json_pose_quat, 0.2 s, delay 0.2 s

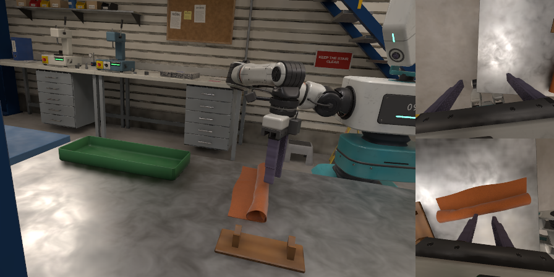R 360 -454 54, 0 0 -100, -85 52 0, 42. L 438 -38 240, 0 0 -100, 0 -100 0, 128. Base. Camera 1039 -613 354, -95 -3 -30, -5 100 7
{"right": {"position": [0.360, -0.454, 0.054], "rotation": [0.002, 0.488, -0.873, 0.000], "gripper": 0.042}, "left": {"position": [0.438, -0.038, 0.240], "rotation": [0.000, 1.000, 0.000, 0.000], "gripper": 0.128}, "base": [0.000, 0.000, 0.000]}

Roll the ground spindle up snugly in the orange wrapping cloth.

{"right": {"position": [0.359, -0.466, 0.037], "rotation": [0.001, 0.480, -0.877, 0.000]}}
